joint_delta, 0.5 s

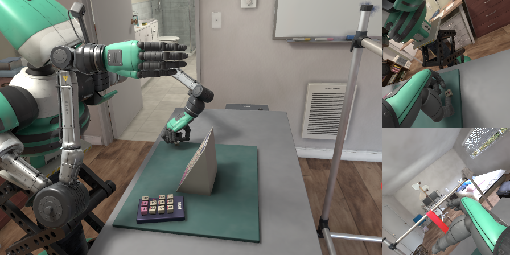R joints 64 2 -25 133 5 -91 99, 498 8 440, 55 83 -13, 84 -53 15, 96, tips 15 -12 123, 21 106 124, 4 106 125, -13 107 122, -28 104 102. L joints 98 81 -98 113 120 -92 -111, 342 305 19, 0 0 -100, 77 64 0, 13, tips 18 -27 107, 17 -67 108, 6 -43 74, -10 -41 66, -21 -39 59. Torso joints 176. Camera 837 -592 575, -39 81 -43, 91 42 -4

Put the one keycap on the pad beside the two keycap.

R498501500501500501500500 L481497511496495503497496t500495500i501505500m500500500r500500500l500500500
